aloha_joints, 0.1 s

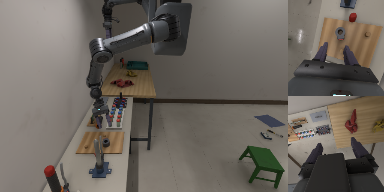R joints -22 133 21 103 -73 36 125, 448 -431 1351, 0 0 -100, 0 -100 0, 94. L joints 75 11 -135 71 -69 5 66, 388 250 889, -28 40 -87, 96 8 -28, 52. Torso joints 618. Base. Camera 184 1020 1487, -4 -89 -45, -100 3 3
[1.315, 0.190, -2.357, 1.243, -1.211, 0.095, 1.154, 0.55, -0.386, 2.320, 0.375, 1.792, -1.270, 0.635, 2.181, 1.00, 0.618, 0.000, 0.000, 0.000]

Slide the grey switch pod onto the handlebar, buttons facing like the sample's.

[1.220, 0.212, -2.300, 1.176, -1.227, -0.080, 1.379, 0.55, -0.389, 2.317, 0.374, 1.794, -1.267, 0.631, 2.184, 1.00, 0.621, 0.000, 0.000, 0.000]
